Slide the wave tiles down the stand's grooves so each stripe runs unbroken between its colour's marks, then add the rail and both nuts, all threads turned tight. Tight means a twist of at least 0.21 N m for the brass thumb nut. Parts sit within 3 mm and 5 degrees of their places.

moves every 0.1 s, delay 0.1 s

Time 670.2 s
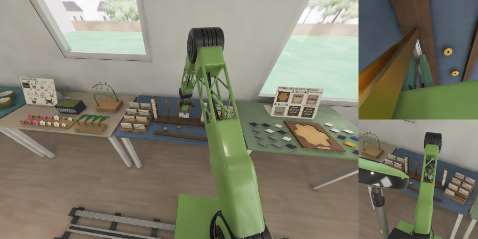C544 R513691460501600508489508401010e526532389

R500518500
R500510500500500500518
R500504501
R500501501
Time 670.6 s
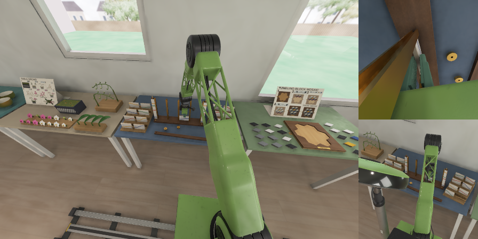C544 R513698460501600508489508401013e525538393

hold
hold
hold
R500494499
R500486498
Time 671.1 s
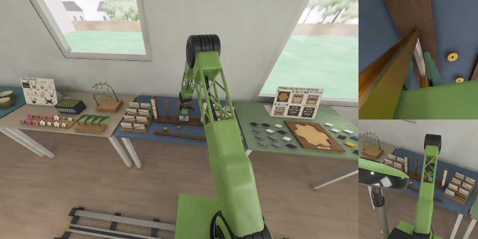C544 R513699461501600509489509401029e525538394

R499478493
R498473487
R497469474
R497469462
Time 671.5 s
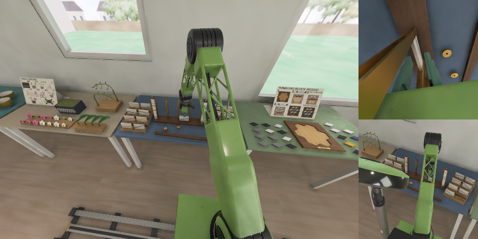C544 R513690458501600509489509401029e525531388

R501471456
R509475456
R523478464
R536481473499501500500
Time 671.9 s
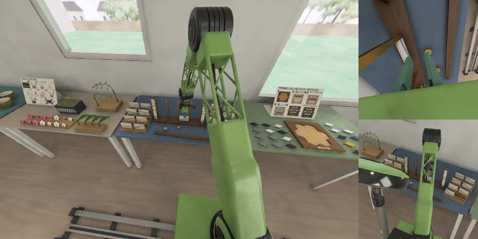C544 R514678440501600509489509401029e526516375

R547486484499502500500
R551490492498502500500
R553493499498502500500
R554494503498502500500
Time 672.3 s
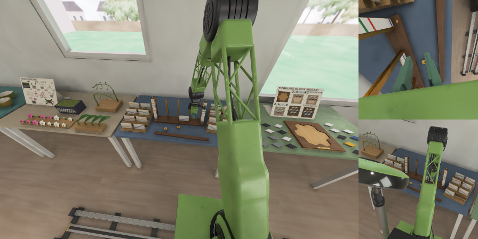C544 R532671432501600508487508401029e539508369

R554494506498503500500
R553495509498503500500
R552497512498502500500
R552498514498502500500
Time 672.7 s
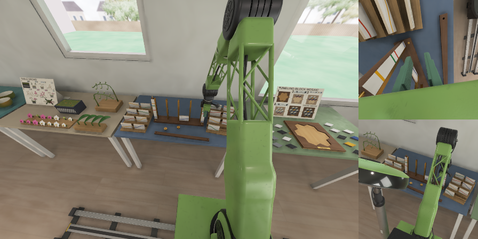C544 R555669435500600505483505402029e554508369

R551498516499503500500
R550499518499503500500
R550500520499502500500
R550502522498502500500
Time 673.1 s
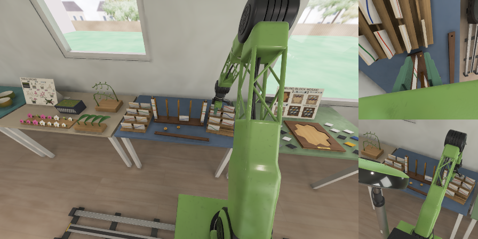C544 R578668442500600503479503402029e569511372

R548504522499502500500
R547508523499502499500
R547511523499502499500
R545516523
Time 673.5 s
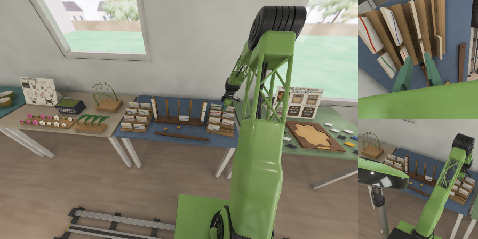C544 R599669451500600500477500403029e582519377

R539523520
R532527517
R519525510
R507519504
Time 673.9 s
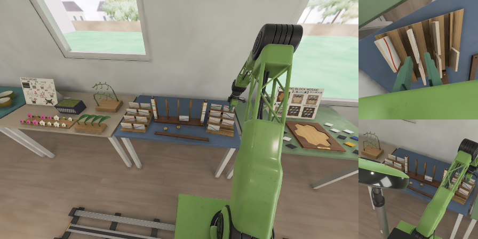C544 R616678460500600500476500403029e593531385

R500509500
R500504500
hold
hold
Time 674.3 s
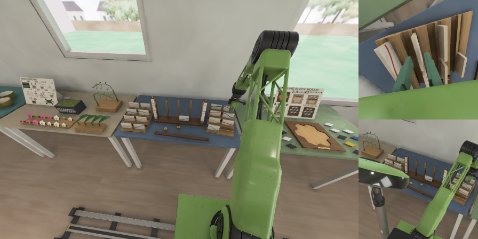C544 R618684461500600500476500403029e595534387

hold
R500504500
R500509500
R500514500
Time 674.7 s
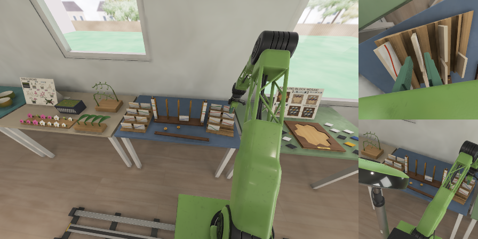C544 R618685461500600500476500403029e595535388

R500514500
R500510500
R500506500
R500503500
